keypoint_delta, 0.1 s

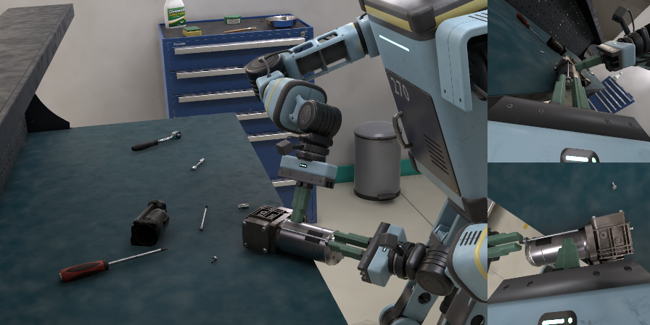R 79 612 1330, -27 90 -34, -81 -2 58, 0. L 152 628 1242, -81 -2 59, 52 -48 70, 14. Base. Camera 697, -2 34 94, 100 5 0

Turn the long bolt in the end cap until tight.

R499509499501502502501502502 L498503498496480494503517505 B500500500
